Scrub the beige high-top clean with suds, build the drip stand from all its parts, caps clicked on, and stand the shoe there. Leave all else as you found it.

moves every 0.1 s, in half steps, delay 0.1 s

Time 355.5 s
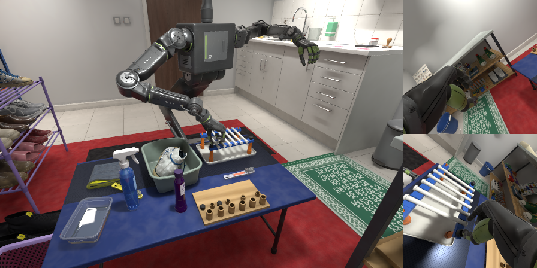C528 R517625467500600500598500519013t515528624i515569626m506544574r490540566l479539560e424553465 L646545546510592463476538589030t515476624i521431626m504430625r487429621l473428610e599507652

R490522502t495487502
R490508502
R492492502t495486501
R496472502
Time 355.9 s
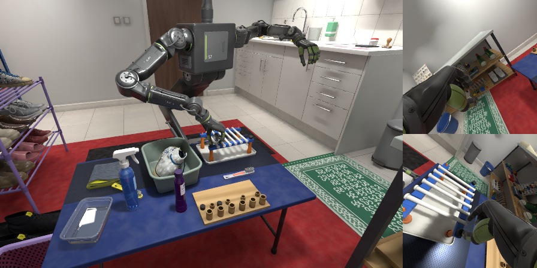C528 R516625467499600500598501519020t512521626i515569626m506544574r490540566l479539560e423552465 L646546546510593464476538589030t515476624i521431626m504430625r487429621l473428610e599507652

R502464492498502498500t502503499
R501474472496508498500t504509499
R503496448494514500500t504509499
R502516424492520500500e510498492
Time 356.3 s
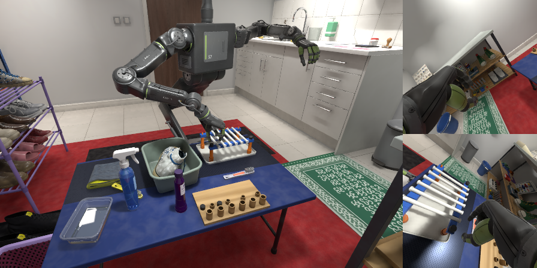C528 R516619463500600498599500515020t514521625i515569626m506544574r490540566l479539560e421549464 L646545546510593463476538589030t515476624i521431626m504430625r487429621l473428610e599507652

R502528410490524500500e516504491
R503530402488524501500t500501500
R503530402488524501500
R503530402488526501500
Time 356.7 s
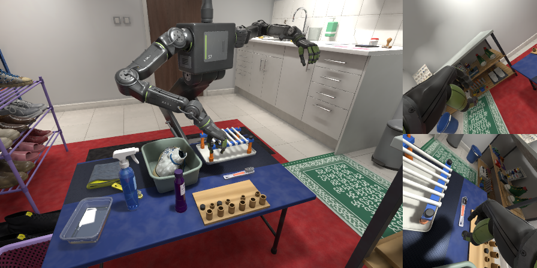C528 R517625442498600491600502498016t515525624i515569626m506544574r490540566l479539560e424550463 L646545546510593463476538589030t515476624i521431626m504430625r487429621l473428610e599507652

R503530404488526501500
R503530404488526501500
R503528402488526501500
R503530402488524501500
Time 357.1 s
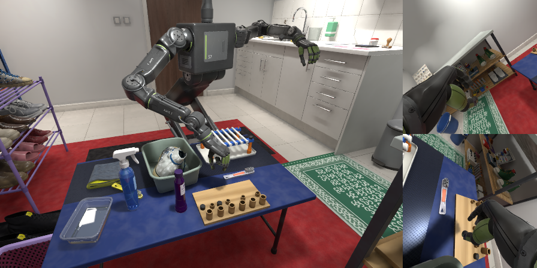C528 R517631420495599484598501478016t515525624i515569626m506544574r490540566l479539560e431555462 L646545546510593463476538589030t515476624i521431626m504430625r487429621l473428610e599507652

R503530402488524501500
R503530404486526501500
R503520430490520500500
R503510472
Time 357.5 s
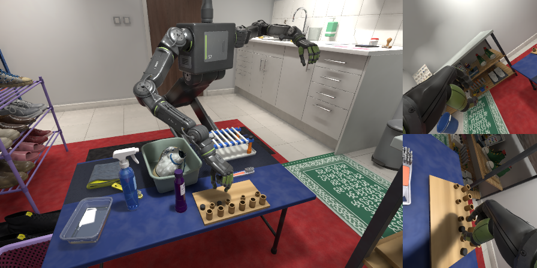C528 R518637398491597478592499461016t515525624i515569626m506544574r490540566l479539560e442561460 L646545546510593463476538589030t515476624i521431626m504430625r487429621l473428610e599507652

R502500496
hold
hold
hold
R498520498t500501500i500499500
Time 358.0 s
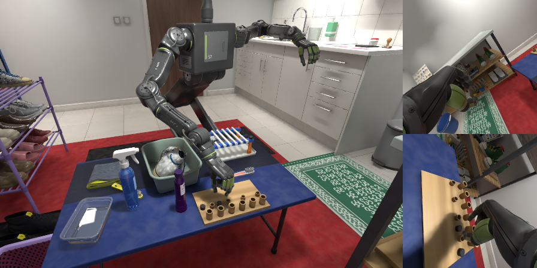C528 R518638396491597477591499459016t515525624i515569626m506544574r490540566l479539560e445562460 L646545546510593463476538589030t515476624i521431626m504430625r487429621l473428610e599507652

R496540494
R496544494
R498534496
R498526498
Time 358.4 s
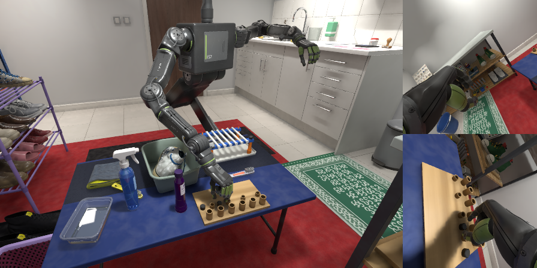C528 R517646394491597477591499459015t515526624i515568626m506544574r490540566l479539560e450565460 L646545546510593463476538589030t515476624i521431626m504430625r487429621l473428610e599507652

R498520498
R500514500
R500510500
hold
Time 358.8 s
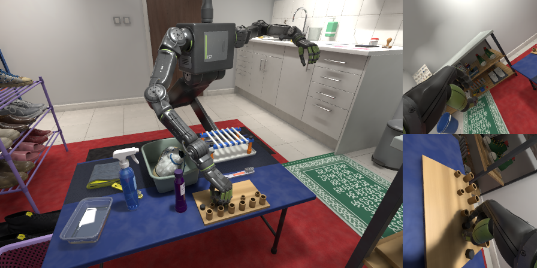C528 R517649393491597477591499459015t515525624i515568626m506544574r490540566l479539560e453566461 L646545546510593463476538589030t515476624i521431626m504430625r487429621l473428610e599507652

hold
R498504506
hold
Rt500505500i500494500
hold
Rt500505500i500494500
Rt500506500i500495500
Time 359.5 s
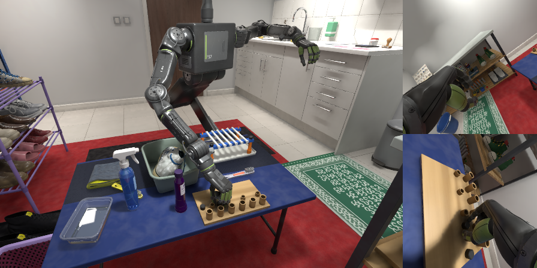C528 R517649393491597477591499459012t515527625i515564626m506544574r490540566l479539560e453566460 L646545546510593463476538589030t515476624i521431626m504430625r487429621l473428610e599507652

Rt500506500
Rt500507500
Rt501505498i501495498
Rt502509497i502491497m500500497r500500497l500500498
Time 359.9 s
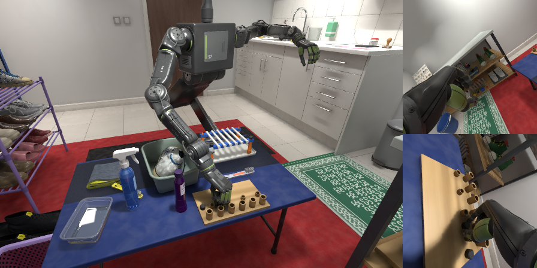C528 R517649393491597477591499459007t514530625i515561626m506544574r490540566l479539560e453566460 L646545546510593463476538589030t515476624i521431626m504430625r487429621l473428610e599507652

Rt502507497
Rt502509498i501492498m500500497r500500497l500500497
Rm500500497r500500497
Rm500500497r500500497l500500498
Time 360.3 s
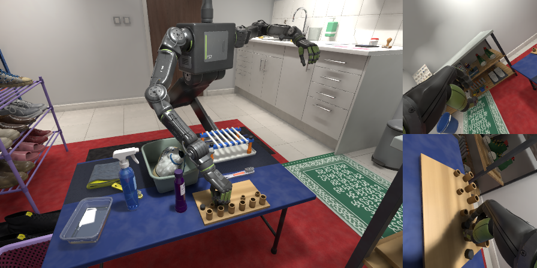C528 R517650392491597477591499459006t515531624i516559625m506544571r490540563l479540557e453566460 L646545546510593463476538589030t515476624i521431626m504430625r487429621l473428610e599507652

Rm500500497r500500497l500501498
hold
R500496508m500500497r500501498l500501498
R500488508
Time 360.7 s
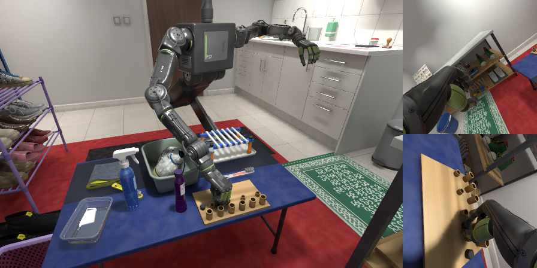C528 R517649393491597477591499460006t515531624i516559626m507544567r490540560l478541554e453566460 L646545546510593463476538589030t515476624i521431626m504430625r487429621l473428610e599507652

R500478506
R498470504m500500498r500501499l500500499
R500456508500498500500
R505442516500496500500
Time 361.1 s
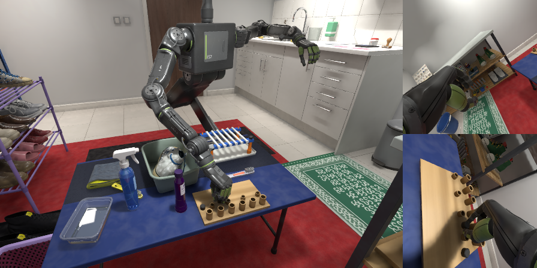C528 R517645393491597477592499460006t515531625i516559626m507544565r490541558l478541553e450564460 L646545546510593463476538589030t515476624i521431626m504430625r487429621l473428610e599507652

R510424534500490500500
R512412549500484500500
R515404555500482502500e453454488
R517406561502480502500r499501499
